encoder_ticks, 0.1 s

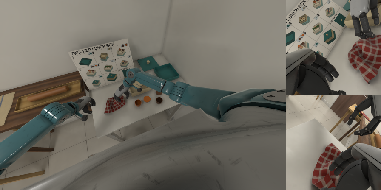R joints 41 11 -48 65 66 -67 -62, 459 -23 826, -1 0 -100, 0 100 0, 40, tips 15 19 124, 21 75 125, 4 74 125. L joints 37 48 -62 111 29 -55 38, 442 176 877, 0 0 -100, -91 42 0, 32, tips 15 -24 124, 21 -70 126, 4 -70 125. Torso joints 388. Base. Head -23 59. Camera 105 -26 1429, 47 -20 -86, -39 -92 0
2517,2172,1504,2793,2796,1286,1342,40,15,19,124,21,75,125,4,74,125,2472,2594,1339,3310,2376,1425,2481,32,15,-24,124,21,-70,126,4,-70,125,388,0,0,2048,1787,2724

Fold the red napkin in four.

2560,2127,1492,2673,2846,1251,1191,40,15,19,124,21,75,125,4,74,125,2472,2594,1339,3310,2376,1426,2481,32,15,-23,124,21,-70,126,4,-71,125,388,0,0,2048,1787,2724
